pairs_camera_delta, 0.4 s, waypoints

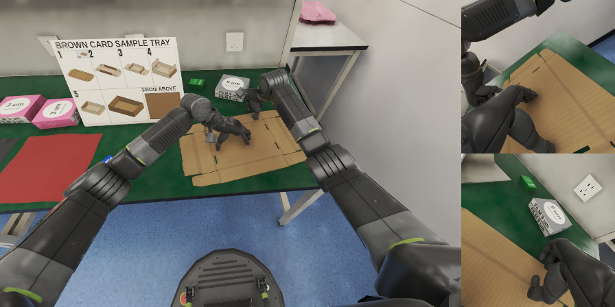R 91 -168 746, 1 64 77, -29 -73 62, 19, tips 17 23 106, 17 71 108, 6 44 74, -10 40 66, -21 39 60. L 8 -32 651, 0 57 82, -96 23 -16, 96, tips 15 10 123, 21 -106 124, 4 -106 125, -13 -107 122, -28 -104 102. Base. Head -6 46. Camera 529, 2 -58 -82

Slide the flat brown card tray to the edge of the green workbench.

R: position x=+0 y=+0 z=+0 grip=+1 thumb thumb_x=+0 thumb_y=+0 thumb_z=+0 index index_x=+0 index_y=+0 index_z=+0 middle middle_x=+0 middle_y=+0 middle_z=+1 ring ring_x=+0 ring_y=+0 ring_z=+0 little little_x=+0 little_y=+0 little_z=+0 | L: position x=-3 y=+3 z=+4 rotation rx=-0.6 ry=-1.1 rz=+0.3 thumb thumb_x=+1 thumb_y=-2 thumb_z=+0 middle middle_x=-2 middle_y=+2 middle_z=+2 | base forward=+0 left=+0 turn_left=+0.0 | head pan=-0.1 tilt=+0.0
